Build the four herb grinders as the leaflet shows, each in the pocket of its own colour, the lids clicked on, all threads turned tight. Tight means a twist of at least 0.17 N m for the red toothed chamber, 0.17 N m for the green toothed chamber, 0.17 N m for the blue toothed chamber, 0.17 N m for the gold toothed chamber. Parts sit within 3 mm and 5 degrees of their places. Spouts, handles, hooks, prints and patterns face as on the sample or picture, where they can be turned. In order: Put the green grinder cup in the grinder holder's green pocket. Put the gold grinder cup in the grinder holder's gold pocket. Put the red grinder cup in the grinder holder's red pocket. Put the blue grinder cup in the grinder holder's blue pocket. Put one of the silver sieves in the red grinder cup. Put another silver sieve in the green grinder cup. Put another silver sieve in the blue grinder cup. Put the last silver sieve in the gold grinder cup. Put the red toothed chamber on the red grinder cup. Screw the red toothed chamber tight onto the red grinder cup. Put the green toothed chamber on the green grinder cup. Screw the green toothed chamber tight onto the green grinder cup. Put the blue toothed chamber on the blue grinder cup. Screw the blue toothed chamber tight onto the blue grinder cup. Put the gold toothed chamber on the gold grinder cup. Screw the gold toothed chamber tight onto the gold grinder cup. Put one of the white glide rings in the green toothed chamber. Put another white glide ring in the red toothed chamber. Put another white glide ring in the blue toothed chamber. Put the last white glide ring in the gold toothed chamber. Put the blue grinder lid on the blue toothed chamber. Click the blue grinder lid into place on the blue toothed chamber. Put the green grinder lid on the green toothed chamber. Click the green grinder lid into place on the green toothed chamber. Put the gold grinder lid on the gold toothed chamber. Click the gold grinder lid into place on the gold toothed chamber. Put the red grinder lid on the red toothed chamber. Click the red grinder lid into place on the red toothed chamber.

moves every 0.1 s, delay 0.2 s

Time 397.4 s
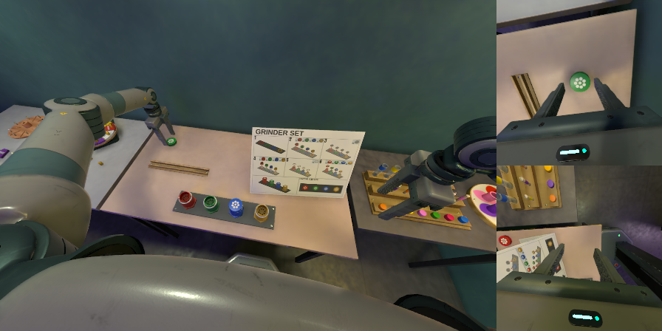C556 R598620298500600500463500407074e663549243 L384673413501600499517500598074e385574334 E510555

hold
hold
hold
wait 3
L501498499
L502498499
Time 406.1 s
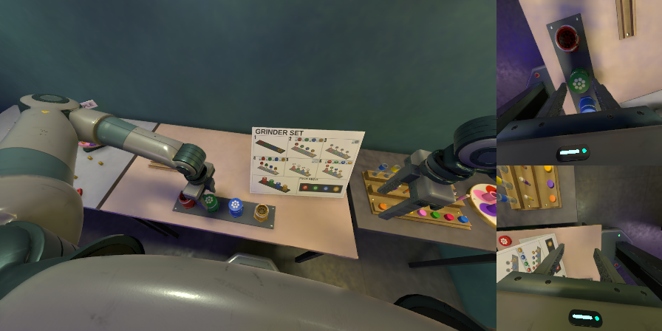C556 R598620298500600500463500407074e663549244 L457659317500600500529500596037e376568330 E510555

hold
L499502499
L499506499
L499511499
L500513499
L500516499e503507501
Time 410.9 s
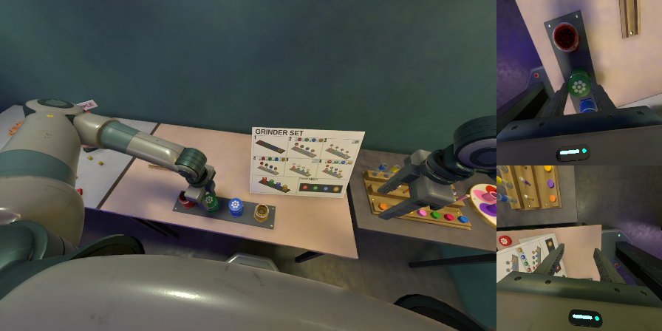C556 R598620298500600500463500407074e663549244 L457663317500600500529500596054e376571329 E510555

L499501499e503497502
L499503499500500500520e502500501
L500503499e501501501
Le502501501
hold
L499498500
L499489500
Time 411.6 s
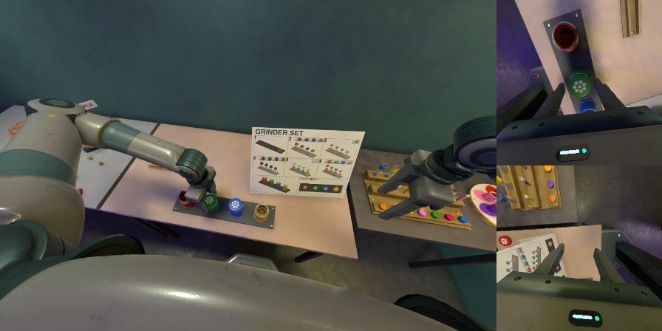C556 R598620298500600500463500407074e663549244 L457664317500600500529500596074e377571330 E510555

L499479502
L499476511
L500479523
L501485539
L502491552e503482505
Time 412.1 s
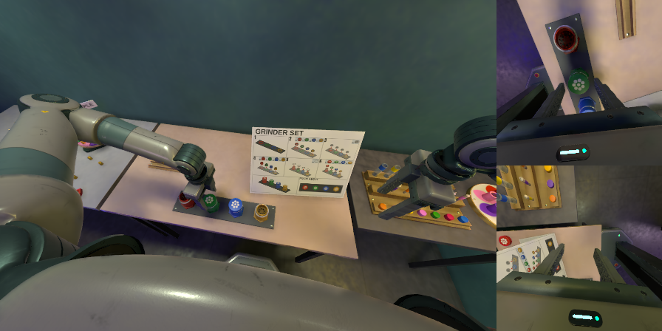C556 R598620298500600500463500407074e663549244 L457658319500600500529500596074e376566330 E510555

L503496561e507485507
L504499564e513488510
L507502564
L509505564
L511506564
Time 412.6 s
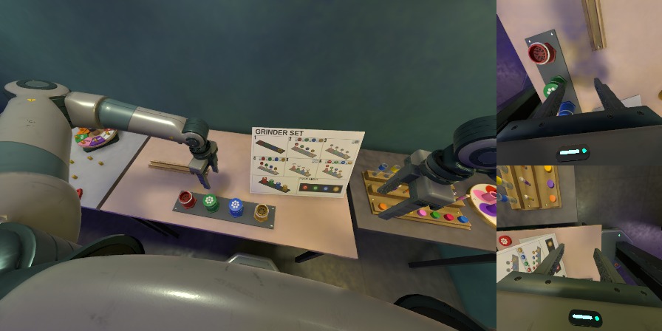C556 R598620298500600500463500407074e663550244 L458655344500600499529501596074e379560333 E510555

L513507563
L516508562
L520509561e540506519
L525509559
L529510557
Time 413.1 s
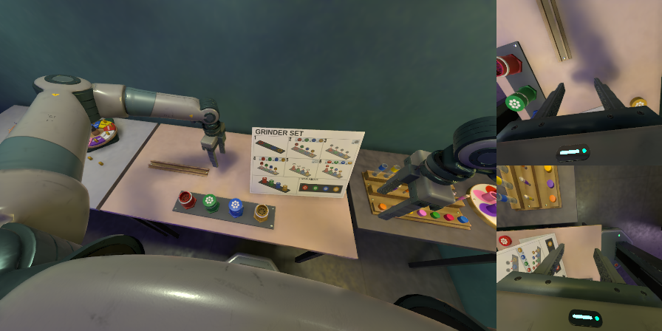C556 R598620298500600500463500407074e663549244 L464658373500600499529501596074e393562341 E510555

L535511553
L540513548
L547513541
L553514534
L558515523
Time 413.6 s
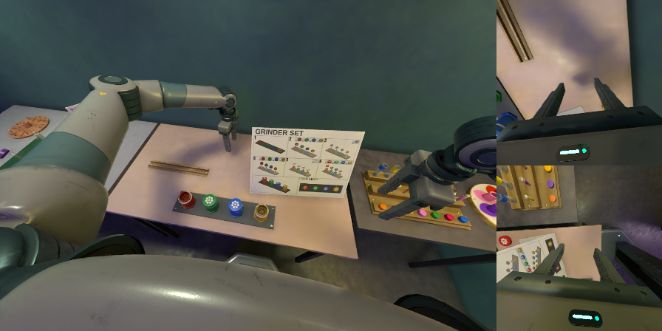C556 R598620298500600500463500407074e663549243 L478663398500600499529501596074e418568348 E510555

L561515515
L557514505
L550513499
L536512496
L523510496
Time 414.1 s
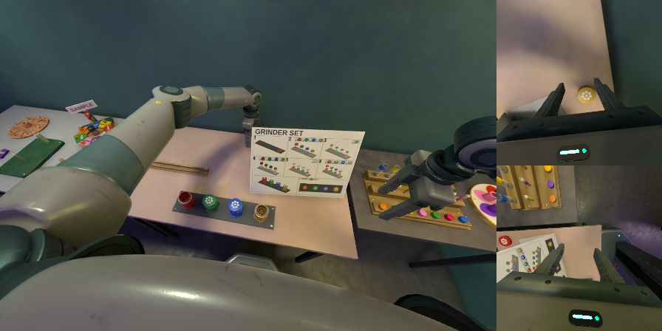C556 R598620298500600500463500407074e663549243 L503670407500600499529501596074e449575348 E510555

L511506497
hold
hold
hold
L499499499
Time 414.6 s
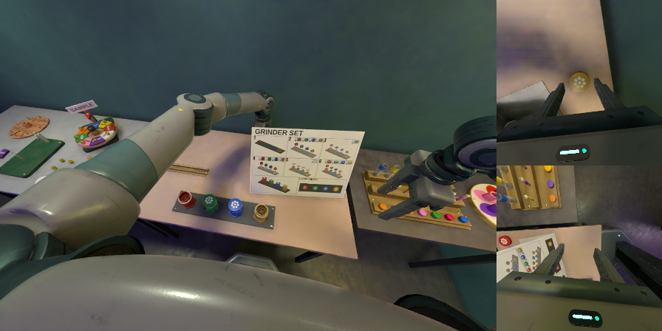C556 R597620298500600500463500407074e663549244 L512674406500600500529500596074e457578347 E510555

hold
hold
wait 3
L498498498
hold
L498498498
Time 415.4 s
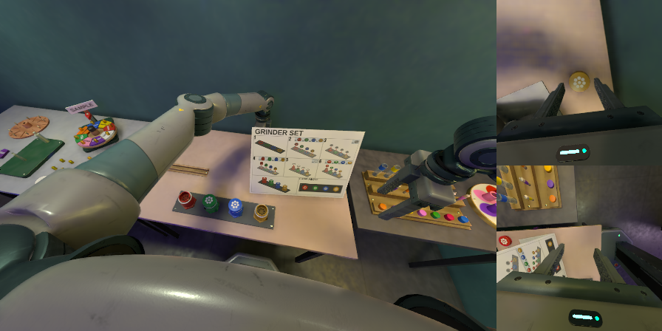C556 R597620298500600500463500407074e663549244 L512674406500600500529500596074e457578347 E510555

hold
hold
hold
L498506500
L497513500
L497516500
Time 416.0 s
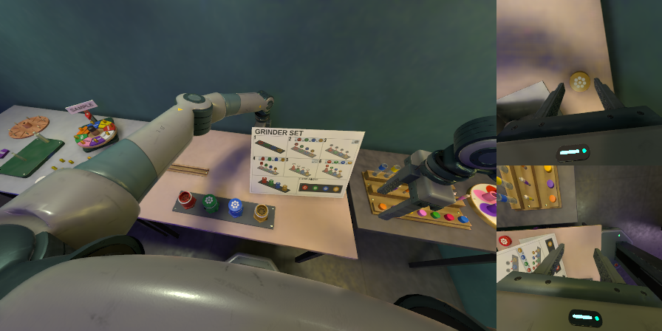C556 R597620298500600500463500407074e663549244 L511674406500600500529500596074e456578347 E510555

L498513500
L498507499
hold
hold
hold
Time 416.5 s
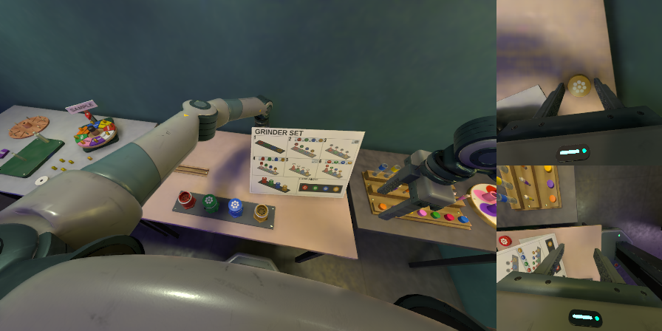C556 R597620298500600500463500407074e663549244 L511680406500600500529500596074e459582345 E510555

hold
L499499499500500500460
L499499499500500500460
L499499498500500500460
L499498498500500500490
L498493498500500500490
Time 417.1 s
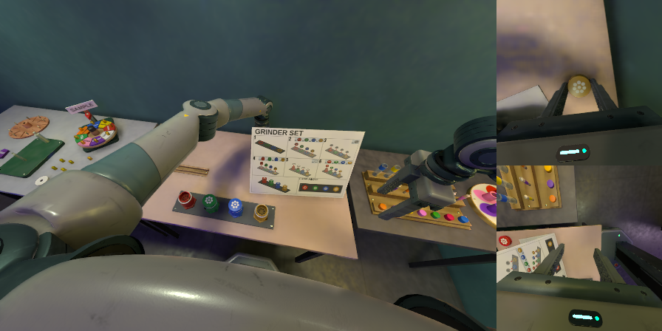C556 R597620298500600500463500407074e663549244 L511680407500600500529500596054e460582345 E510555

L497482499500501500490
L490475499
L478474500500502499500
L463478501500503499500
L449482501
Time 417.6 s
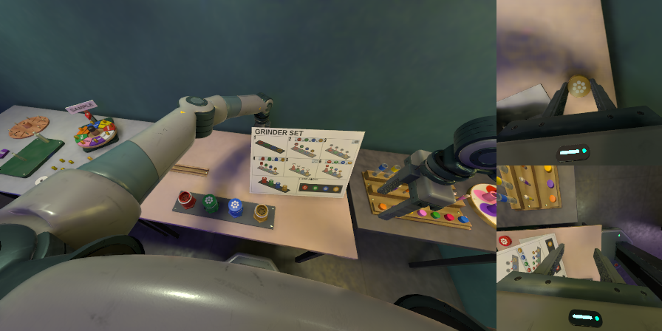C556 R597620298500600500463500407074e662549244 L509674406499600500530500595054e452577348 E510555

L440485500500503500500
L435486498
L437486492499503500500
L440485482499503500500e438484494
L450487467499503500500e438483490
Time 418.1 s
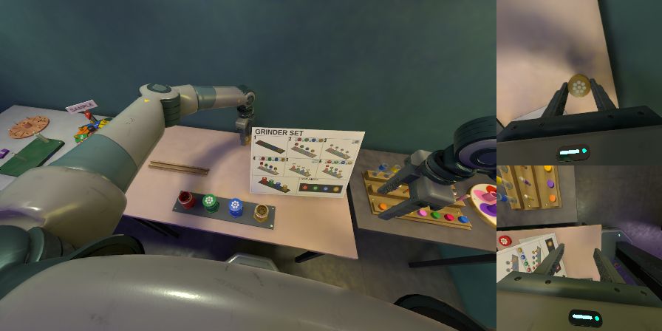C556 R598620298500600500463500407074e663549243 L483666406500600501534499594054e425571349 E510555

L462487453
L476487442499502500500
L486488436499503500500
L492488434499503500500
L495489433499503500500
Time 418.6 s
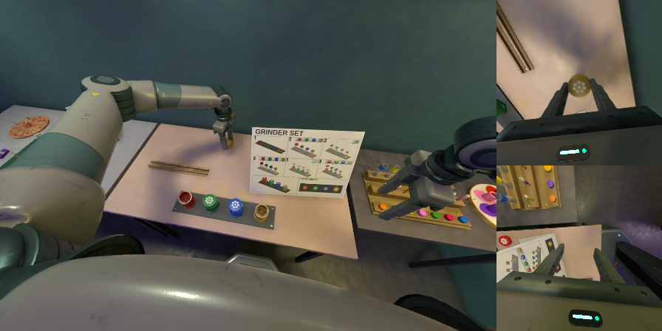C556 R598620298500600500463500407074e663549243 L468661389500600501538499593054e399563343 E510555

L496490433499503501500e478492491
L497490433499503501500e482494492
L498491434499503500500e485495493
L500491434
L506492434499502500500
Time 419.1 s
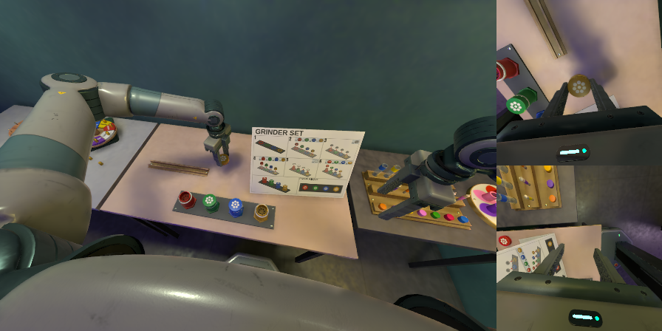C556 R598620298500600500463500407074e663549244 L466656360500600501542499591054e388560339 E510555

L514492436499503500500
L526494441499503500500
L537496448499503500500e542511518
L546498454499503500500e556511522
L552501459499503500500e565512522
